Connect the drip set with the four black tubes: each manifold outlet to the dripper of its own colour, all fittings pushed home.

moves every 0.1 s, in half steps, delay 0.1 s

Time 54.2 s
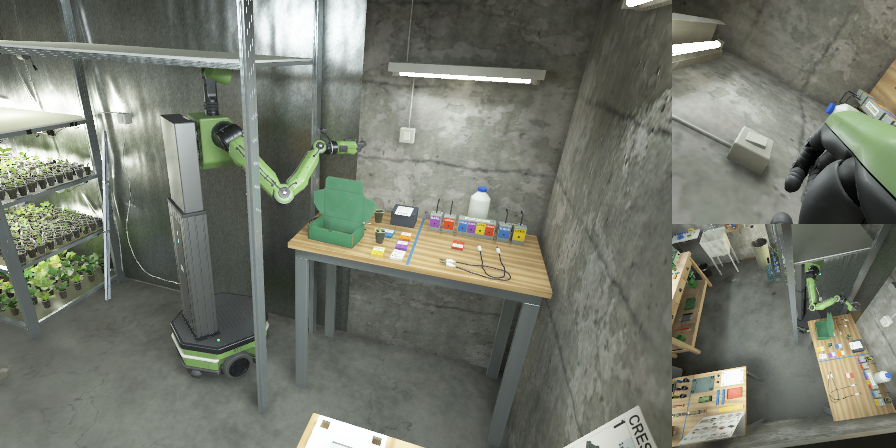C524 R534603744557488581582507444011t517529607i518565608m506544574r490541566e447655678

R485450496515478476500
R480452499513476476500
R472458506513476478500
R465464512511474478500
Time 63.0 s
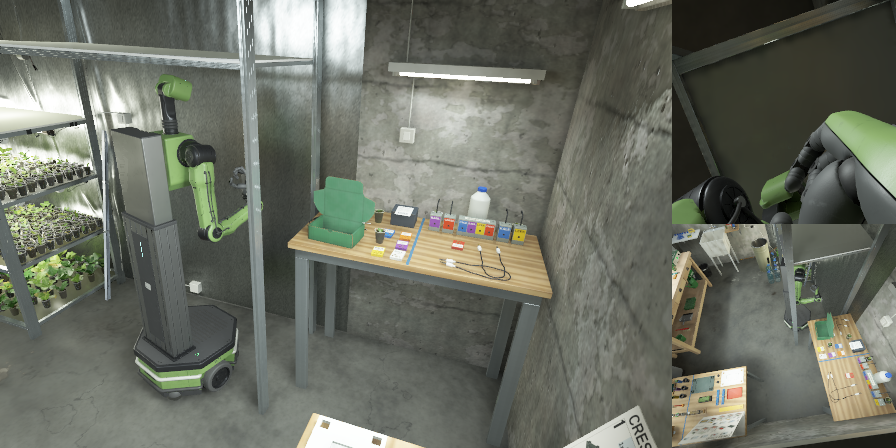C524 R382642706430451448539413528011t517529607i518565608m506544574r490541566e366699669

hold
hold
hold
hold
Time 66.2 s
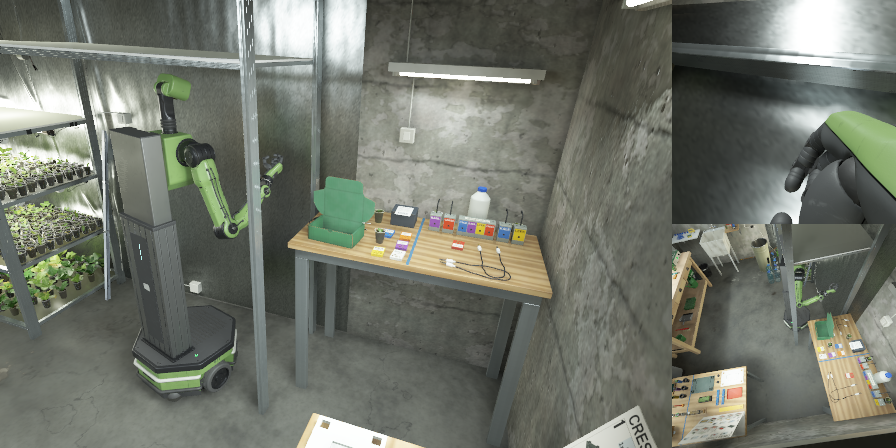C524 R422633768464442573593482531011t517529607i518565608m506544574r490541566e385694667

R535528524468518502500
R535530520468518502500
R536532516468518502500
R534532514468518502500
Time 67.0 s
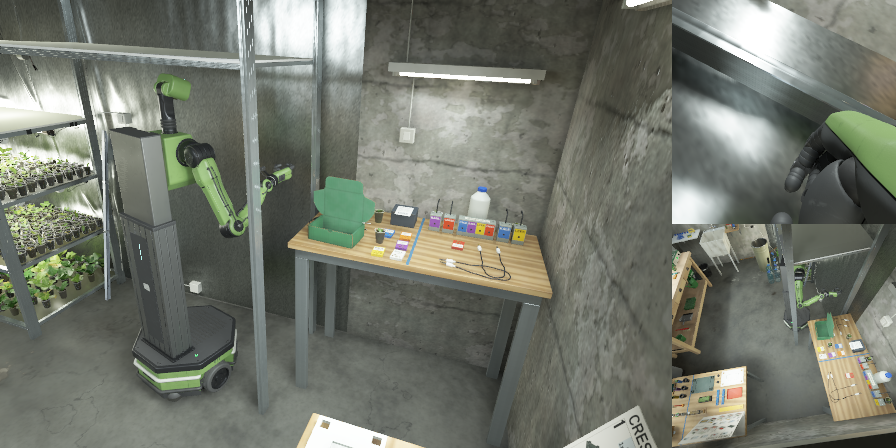C524 R438648775488482598599495511011t517529607i518565608m506544574r490541566e392691666

R531534494468516500500
R531536490468516502500
R529536486466516502500
R528536482466516502500
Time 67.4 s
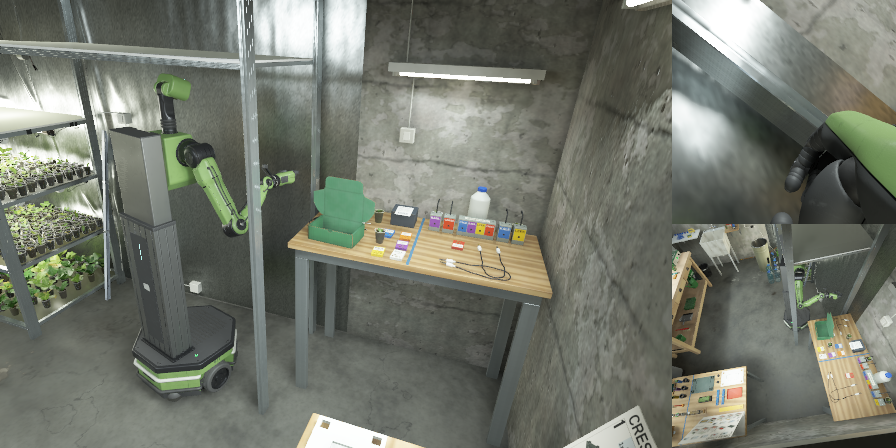C524 R445656774499506600600497501011t517529607i518565608m506544574r490541566e395689665

R526534481466516502500
R525534477466516502500
R523534473466516502500
R520534469466514502500
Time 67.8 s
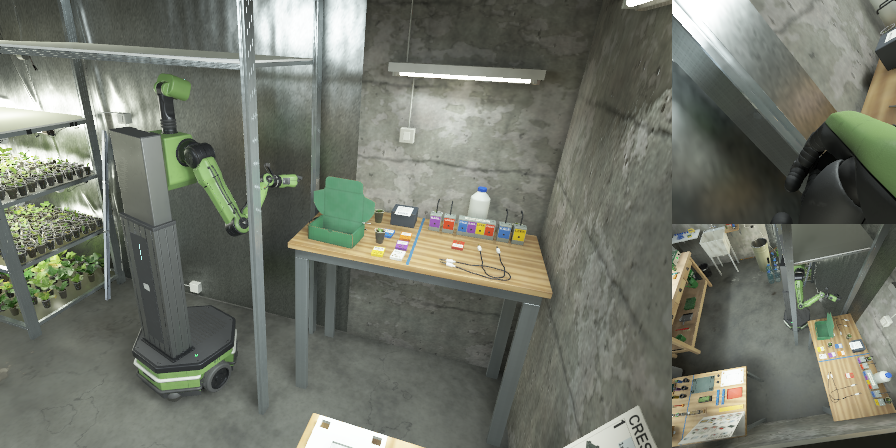C524 R451665769510530595600498490011t517529607i518565608m506544574r490541566e398688665

R520532467466514504500
R518530463466514504500
R515528460466514504500
R515528456466514504500
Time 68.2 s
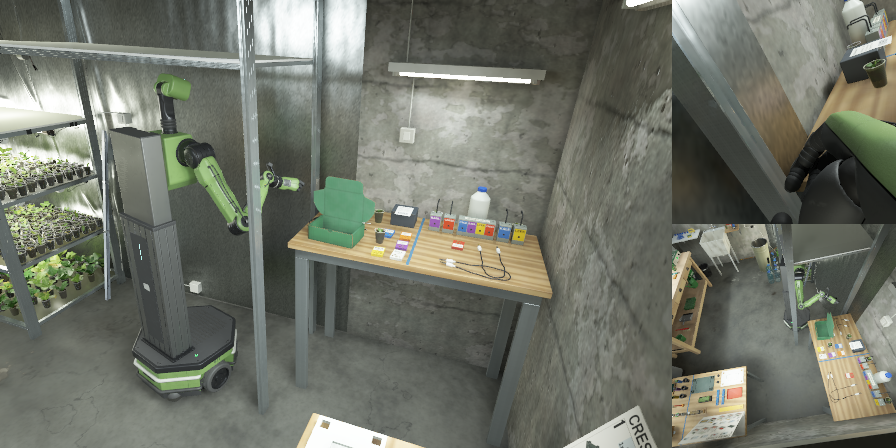C524 R455672761517552584598498481011t517529607i518565608m506544574r490541566e401686664

R512526454467514506500
R510526452467514506500
R506522451465514507500
R505520447465514509500
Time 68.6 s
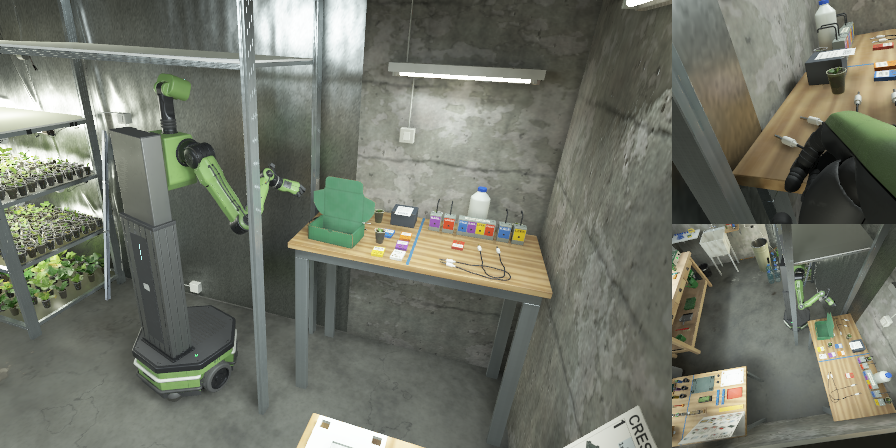C524 R457678751522571567596496472011t517529607i518565608m506544574r490541566e404684663

R503518445467514508500
R505516445467512508500
R511516444465512509500
R519518445465512509500
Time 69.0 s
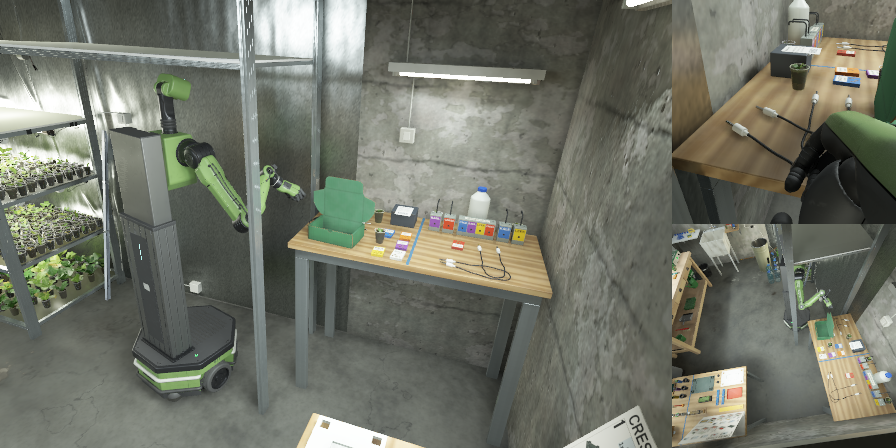C524 R458682738522586546593495465011t517529607i518565608m506544574r490541566e407682663

R529518446465512509500
R535518445465512509500
R537516445465510509500
R536512447469510508500
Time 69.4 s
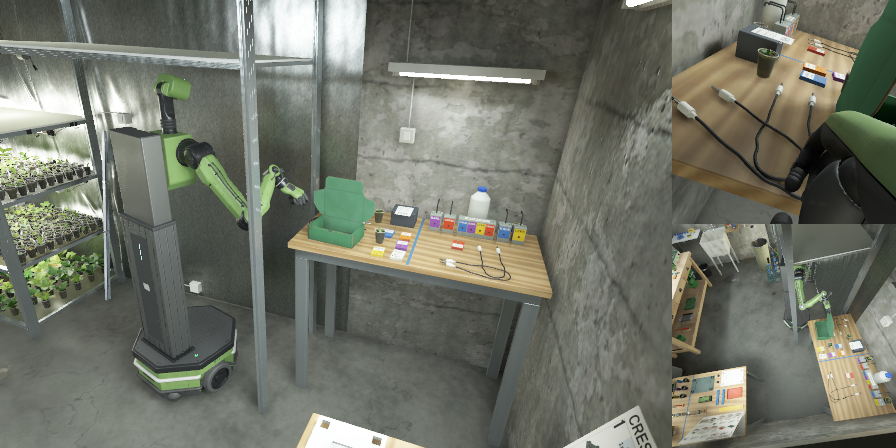C524 R464687726519596522591491459011t517529607i518565608m506544574r490541566e412678663

R522506465480506505500
R508500485
hold
hold
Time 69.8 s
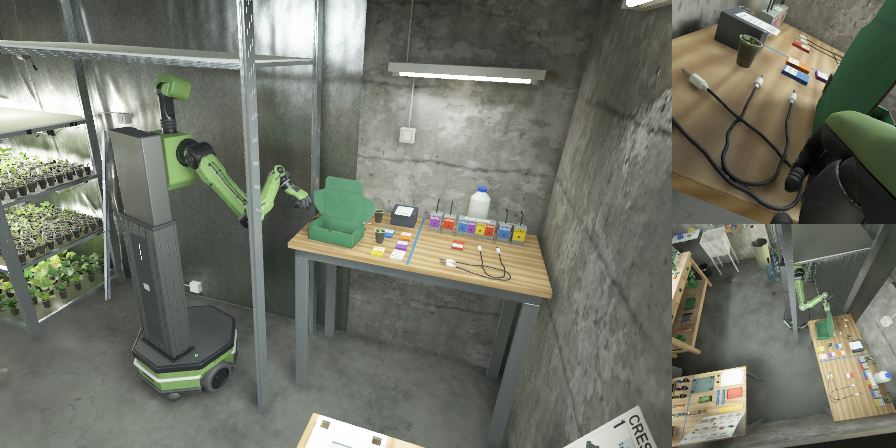C524 R468688720517598510590489457011t517529607i518565608m506544574r490541566e414676662

R513526492498502502500
R526552485496504502500
R534560480494504503500
R532550480496504501500
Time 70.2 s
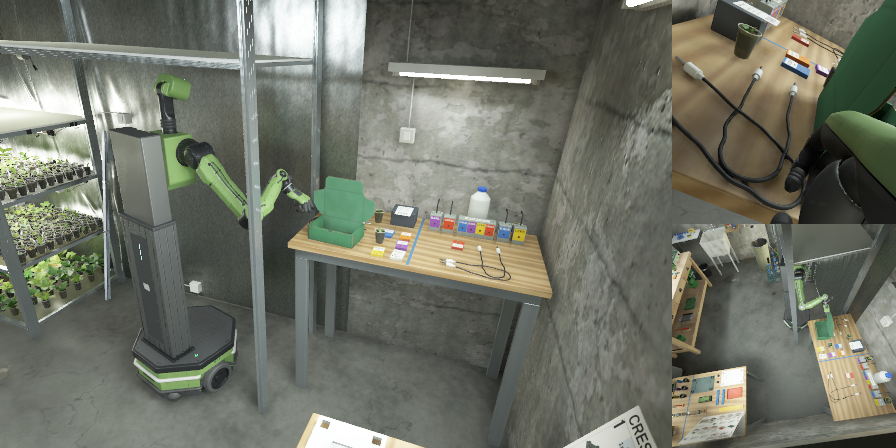C524 R471695718515599508589490456011t517529607i518565608m506544574r490541566e414676661

R522540485
R511530491
R503516496500500500500
hold
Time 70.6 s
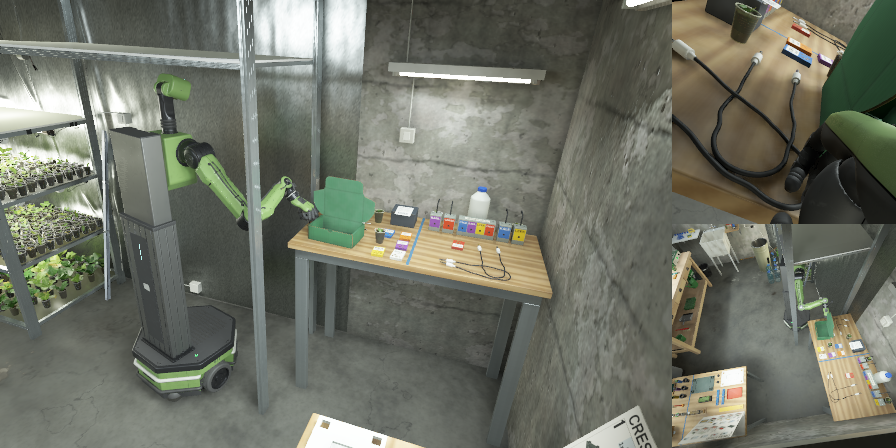C524 R475702715515599507589490455011t517529607i518565608m506544574r490541566e413676659

hold
hold
R500500500
R500502500
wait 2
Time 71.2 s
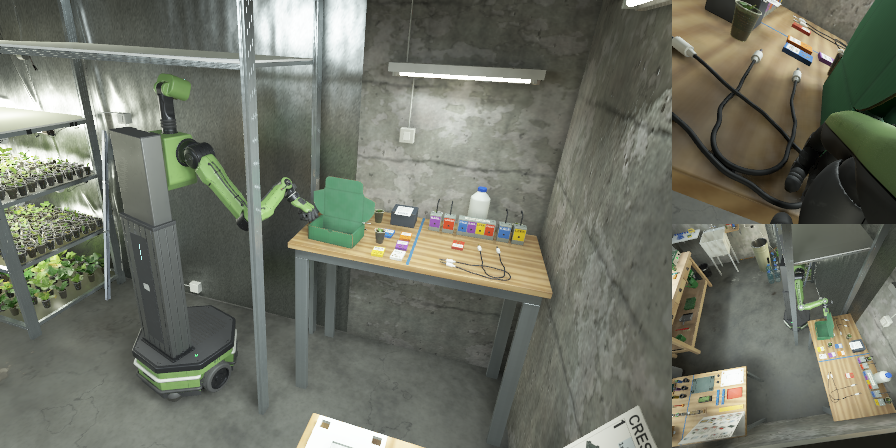C524 R475703715515599506589490455011t517529607i518565608m506544574r490541566e412676658

hold
hold
R500502500
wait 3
R498502502
hold
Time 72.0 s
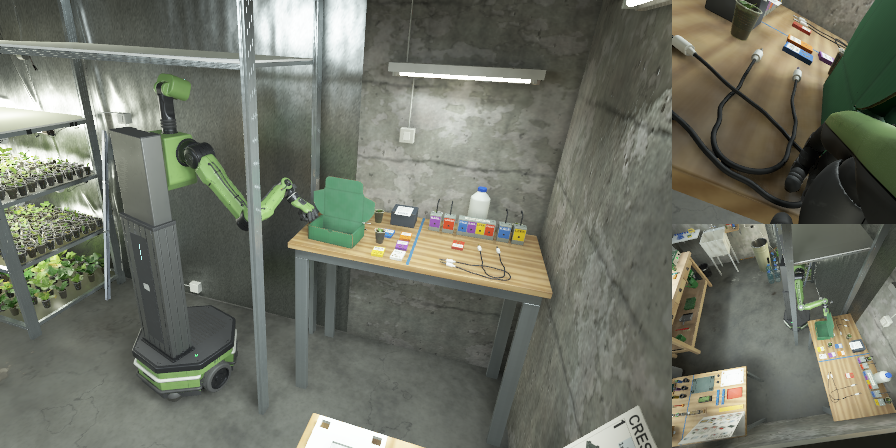C524 R475703714515599507589490455011t517529607i518565608m506544574r490541566e412676658

R500502500498502502500
hold
R500500500500500500500
hold
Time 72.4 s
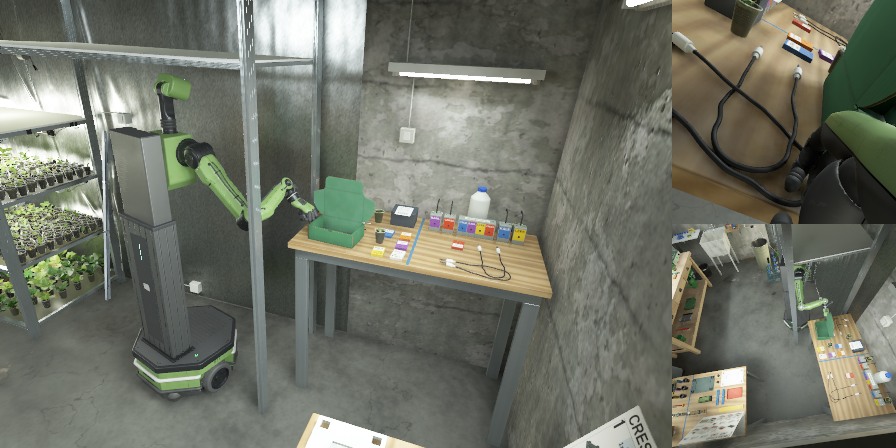C524 R475704715514599506588491454011t517529607i518565608m506544574r490541566e412677659

hold
R500502500
hold
hold
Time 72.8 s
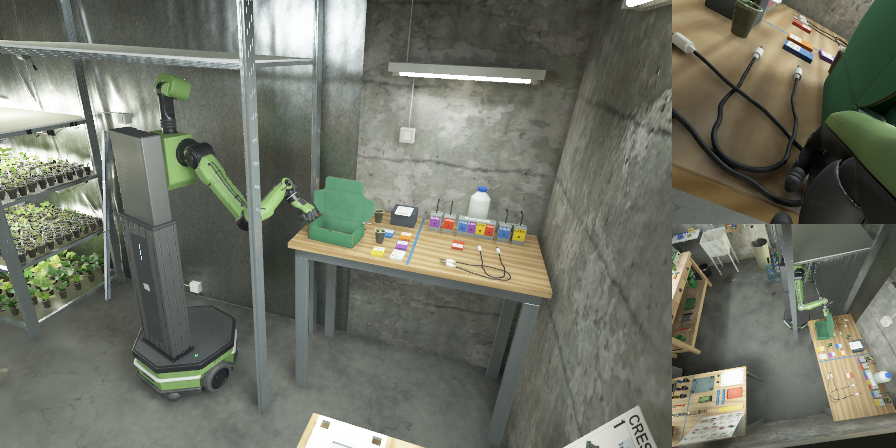C524 R475704714514599506588490454011t517529607i518565608m506544574r490541566e412677658

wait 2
R500502500
hold
R502504500
hold
R502504500
R502504500500502500500
R502506500
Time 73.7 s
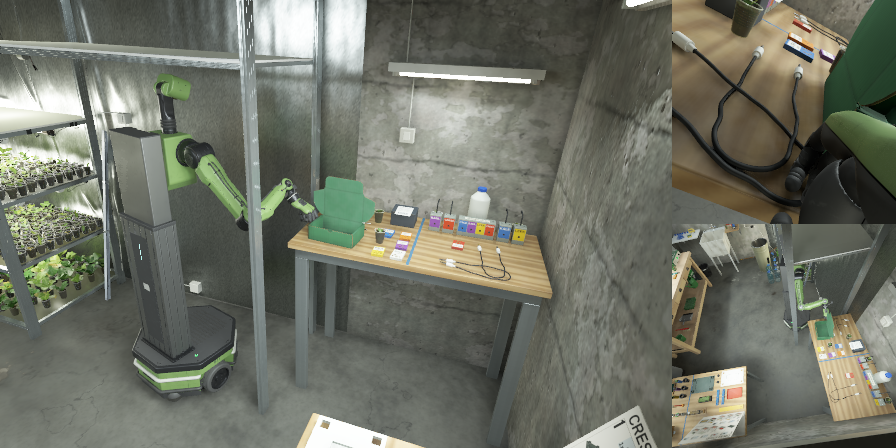C524 R476704714514599506589490454010t517529607i518564607m506544574r490541566e412677658

R502506500
R500500500i499502502
hold
hold
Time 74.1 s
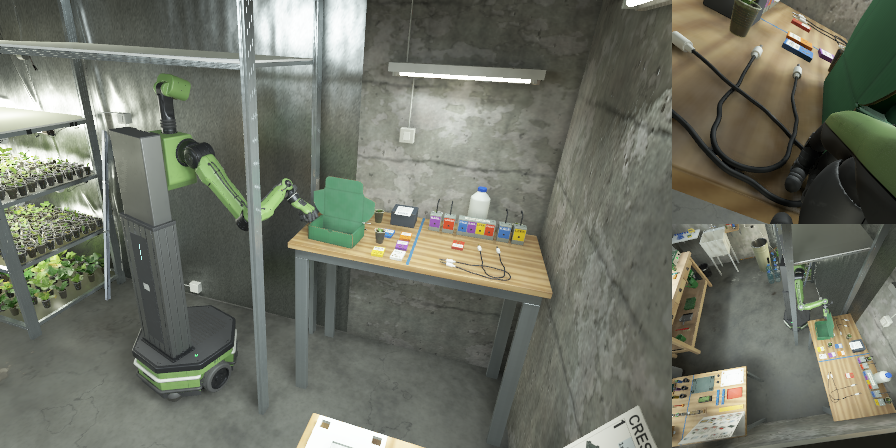C524 R476704714514599507588490454010t517529607i518564607m506544574r490541566e412677658

Ri499502502
hold
Ri499502502
Rt500503500i500499501
Rt500505500i500495501
Ri500495500
Ri500495500
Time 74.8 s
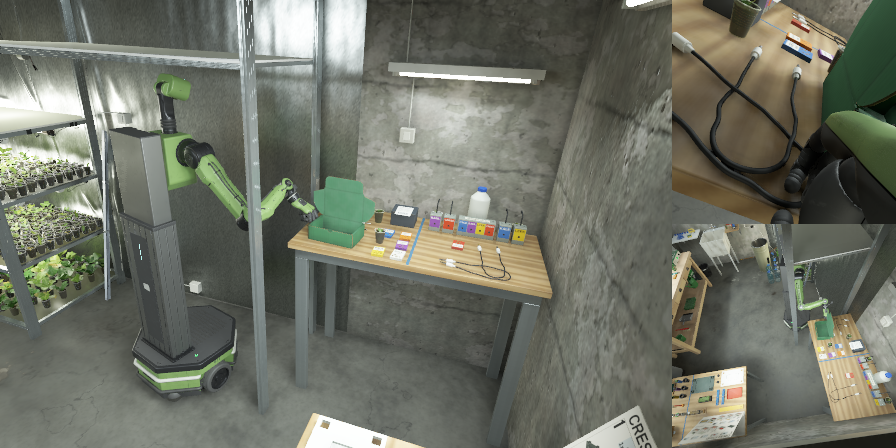C524 R476704714514599507588490454006t517532607i518563608m506544574r490541566e412677658

Rt500502500i500495500
Ri500495500
Rt500502500i500495500
Rt500502500i500495501
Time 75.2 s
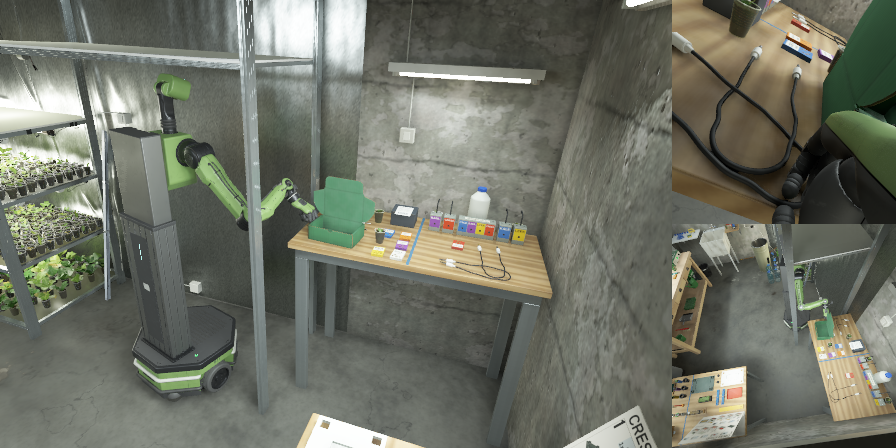C524 R476704714514599507588490454001t517535607i518557608m506544574r490541566e412677658

Rt500503500
Rt500503500i500496501
Rt500503500i500495500
Rt501498499i501495499
Rt500498499i501495499
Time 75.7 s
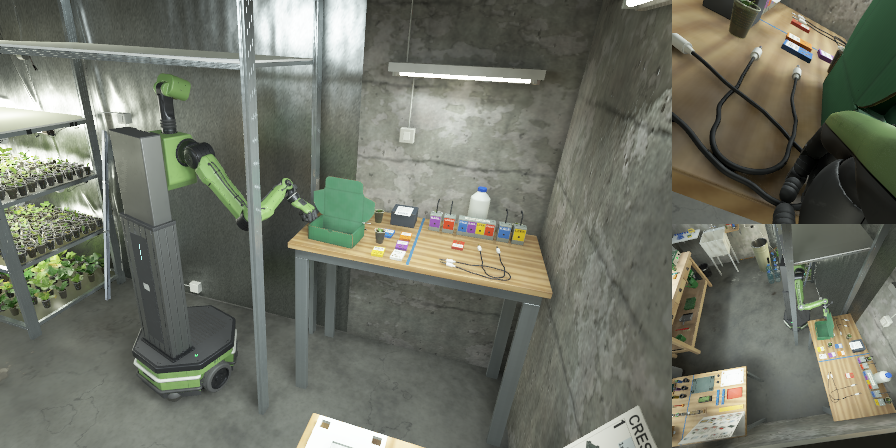C524 R476704714514599507588490454000t517537607i519554608m506543574r490541566e412676659

Ri501495499
R498502500t500501499i500498499
R494490503t500505498i500498498m500500499
R489472505t501509496i501494496m500500497r500500497
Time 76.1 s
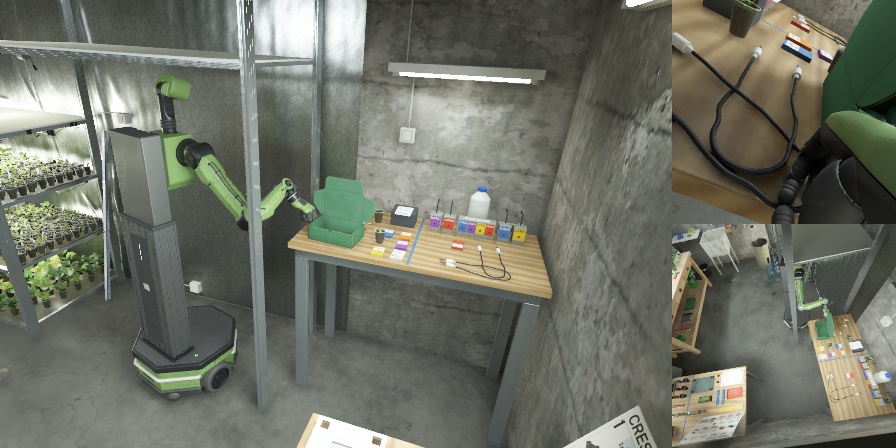C524 R476704714514599507588490454000t518534607i520551608m506544574r490541566e412677659

R481448510500500498500t501512495i502492495
R473430513501498496500t501510495m500500497r500500497
R480418519503496494500t500506497i501495497m500500497r500500497
R492412519503494490500t500505498i501496498m500500497
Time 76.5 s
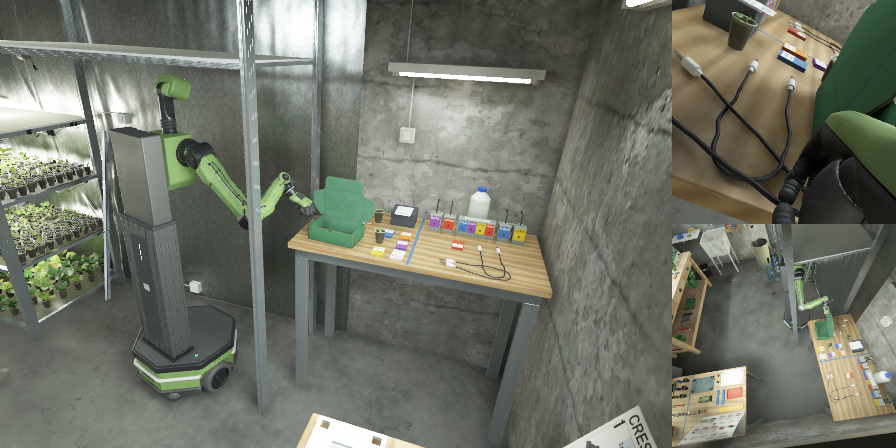C524 R472695716516599507588489454000t518537607i519551607m506544571r490541563e414675660

R503410522504490487500m500500497r500500497
R505412526506488483500m500500497r500501497
R507412527508486483500m500500497
R507412527508486483500m500500497r500501498
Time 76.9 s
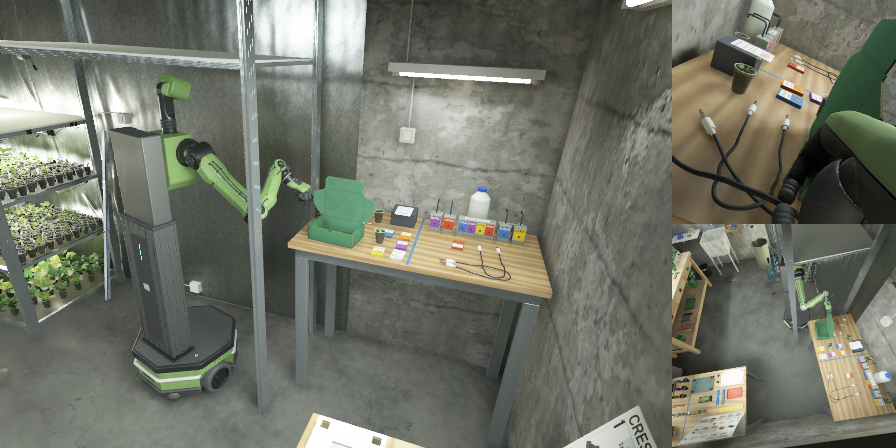C524 R472677721524596511590483459000t518536607i520551608m506544568r490541559e419672664

R507414525508486483500r500501498
R505412526508486483500m500501498
R506412519506488481500
R506410513504488481500
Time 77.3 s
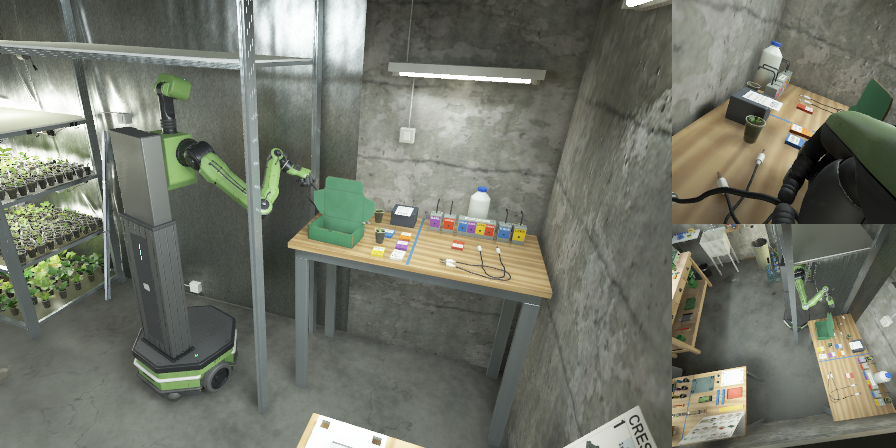C524 R474658727534592519590473467000t518536607i520551608m506544565r490542557e424667668

R511410507502492482500
R518410500500494482500
R526414495498498484500
R529416490498500488500t500506497i500495497
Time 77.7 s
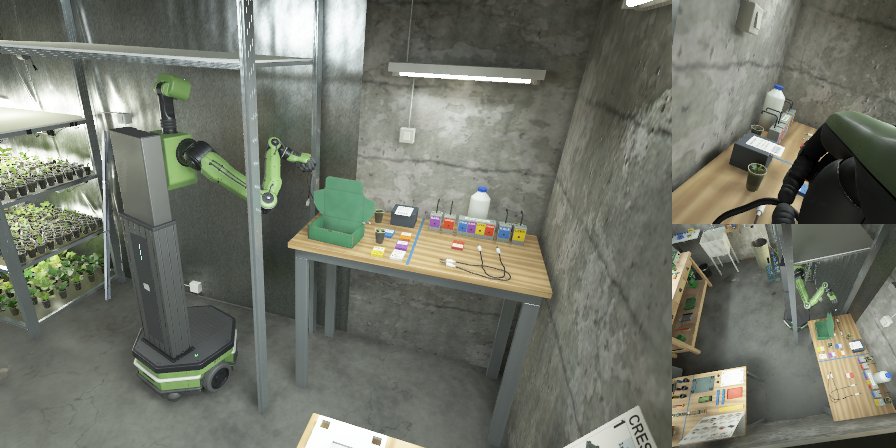C524 R477640728544587522588462472000t518536607i520551608m506545564r490542557e430660672

R533416490499502492500t501507496i501494496
R537416487499502494500t501508496i502493496m500500499
R537416487t501509495i502492495r500501499
R535414488t500510495
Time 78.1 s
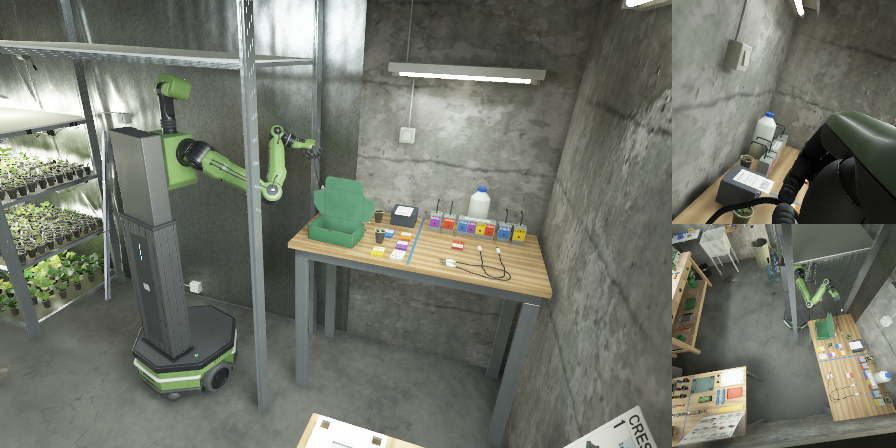C524 R484622726550584521586456472000t518536607i521551608m506545564r490542557e435651678

R527416491502498498500t500511494i498491494
R521418491502496498500t501511494
R513428492502496498500
R507440495501496496500
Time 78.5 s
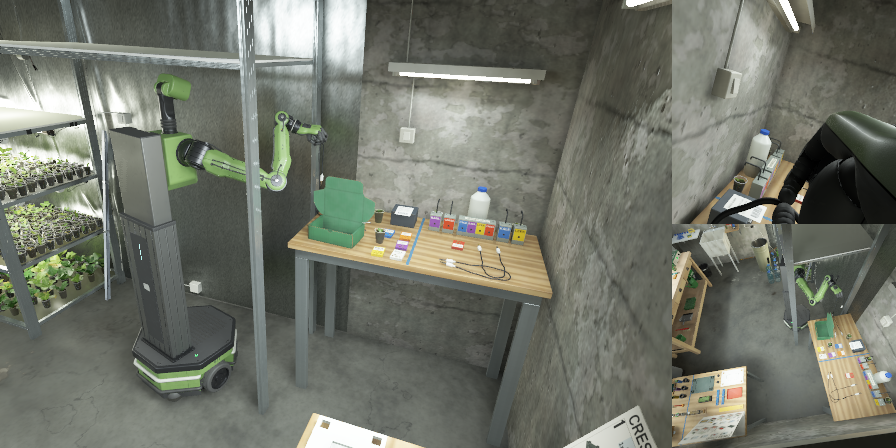C524 R490605724550584522586456473000t518537607i519551608m506545563r490543556e439641685

R502464498501496496500
hold
hold
Rt501509496i502493496
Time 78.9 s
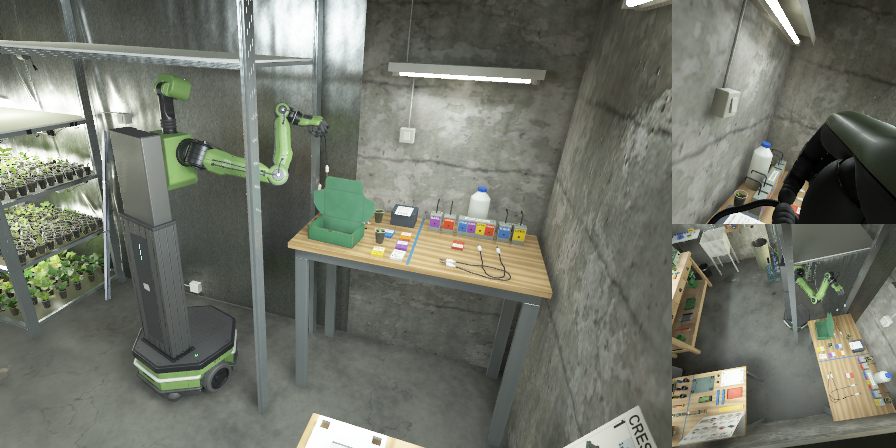C524 R491596723551583524586455475000t518537607i519551608m506545563r490543556e440636688

R500500500t500506497i501495497
hold
hold
Rr500499501
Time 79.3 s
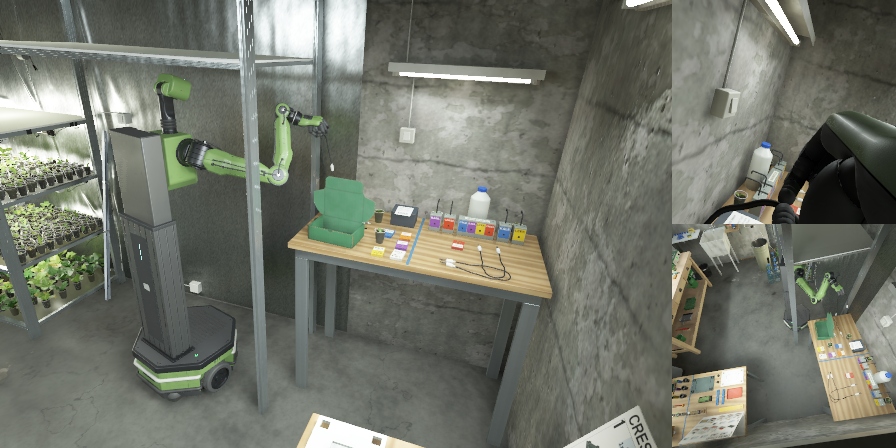C524 R491597723551583524586455475000t518536607i519551608m506545563r490543556e440636688

Rm500500501
hold
hold
hold
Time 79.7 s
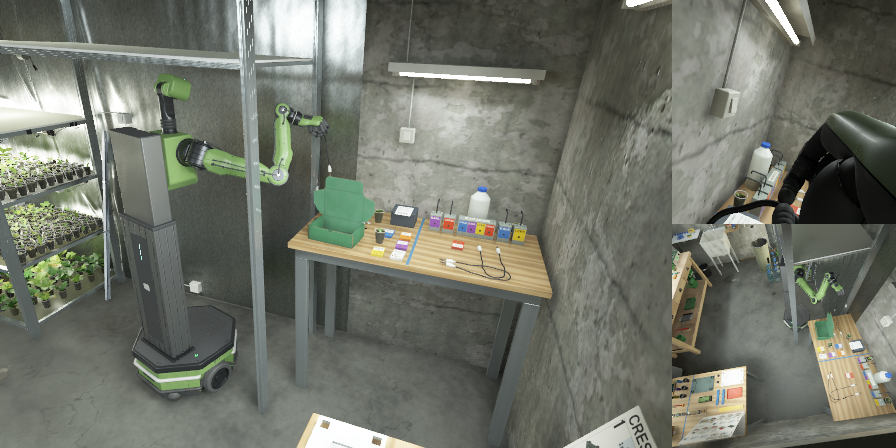C524 R491597723551583524585455475000t518536607i519551608m506545563r490543557e440636688

hold
hold
hold
hold
